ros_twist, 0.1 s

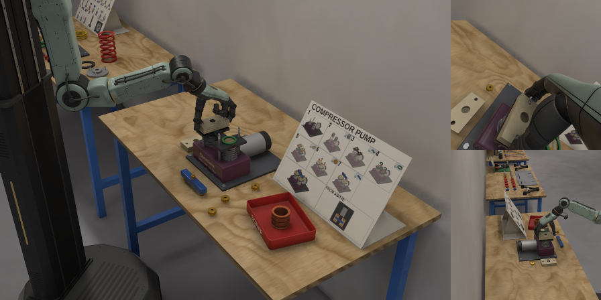R 462 245 167, 0 0 -100, 63 78 0, 104, tips 20 -7 149, 31 116 150, 8 116 150, -14 52 67. Base. Camera 1029 -1315 1103, -27 80 -54, 95 31 -1

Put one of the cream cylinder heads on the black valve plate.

twist: {linear: {x: 0.000, y: 0.000, z: 0.000}, angular: {x: 0.00, y: 0.00, z: 0.00}}
gripper: {position: 0.112}
thumb: {thumb_x: -0.001, thumb_y: -0.038, thumb_z: -0.013}
index: {index_x: 0.000, index_y: 0.018, index_z: 0.005}
middle: {middle_x: 0.000, middle_y: 0.043, middle_z: 0.000}
ring: {ring_x: 0.000, ring_y: -0.010, ring_z: 0.031}
cmd_vel: {linear: {x: 0.000, y: 0.000}, angular: {z: 0.00}}
